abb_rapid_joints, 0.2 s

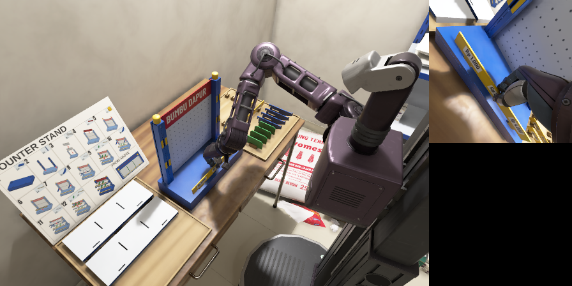R joints 109 21 -129 122 59 -69 105, 438 -59 77, -14 -19 -97, 99 0 -15, 0, tips 12 33 105, 17 45 106, 3 43 105, -11 40 103, -23 40 92. Torso joints 572. Base. Camera 172 545 873, 29 -64 -72, -91 -41 0
MoveAbsJ [108.6,20.8,-128.8,121.6,59.3,-69.5,105.1], vmax, fine, tool0;
g_MoveTo 0.0;
Set_thumb [12.5,32.8,104.6];
Set_index [17.1,45.0,105.8];
Set_middle [2.9,42.8,105.3];
Set_ring [-10.9,39.5,102.8];
Set_little [-22.8,39.6,92.0];
Set_torso [571.8];
Set_base [0.0,0.0,0.0];

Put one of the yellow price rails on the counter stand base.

MoveAbsJ [108.2,21.5,-128.7,121.5,59.0,-68.8,105.1], vmax, fine, tool0;
Set_thumb [11.2,43.8,100.6];
Set_index [17.1,37.8,103.4];
Set_middle [3.2,41.2,104.6];
Set_ring [-10.1,36.9,101.3];
Set_little [-23.4,40.4,91.8];
